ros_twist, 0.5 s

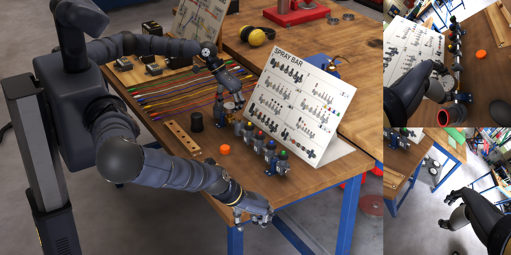R 337 -467 982, 1 1 -100, 98 -18 0, 48, tips 15 15 125, 24 78 125, 6 78 126, -10 40 66, -21 39 59. L 613 128 959, 0 1 -100, -45 89 1, 49, tips 14 -15 124, 23 -79 125, 6 -79 125, -10 -43 56, -22 -42 51. Base. Camera -232 -1348 1985, 35 76 -55, 89 -45 -5

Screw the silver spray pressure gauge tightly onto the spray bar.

right_twist: {linear: {x: 0.000, y: 0.000, z: 0.000}, angular: {x: 0.00, y: 0.00, z: 0.00}}
right_gripper: {position: 0.048}
right_thumb: {thumb_x: 0.000, thumb_y: 0.000, thumb_z: 0.000}
right_index: {index_x: 0.000, index_y: 0.000, index_z: 0.000}
right_middle: {middle_x: 0.000, middle_y: 0.000, middle_z: 0.000}
right_ring: {ring_x: 0.000, ring_y: 0.000, ring_z: 0.000}
right_little: {little_x: 0.000, little_y: 0.000, little_z: 0.000}
left_twist: {linear: {x: 0.000, y: -0.001, z: -0.001}, angular: {x: 0.00, y: 0.01, z: 1.54}}
left_gripper: {position: 0.049}
left_thumb: {thumb_x: 0.000, thumb_y: 0.000, thumb_z: 0.000}
left_index: {index_x: 0.000, index_y: 0.000, index_z: 0.000}
left_middle: {middle_x: 0.000, middle_y: 0.000, middle_z: 0.000}
left_ring: {ring_x: 0.000, ring_y: 0.000, ring_z: 0.000}
left_little: {little_x: 0.000, little_y: 0.000, little_z: 0.000}
cmd_vel: {linear: {x: 0.000, y: 0.000}, angular: {z: 0.000}}
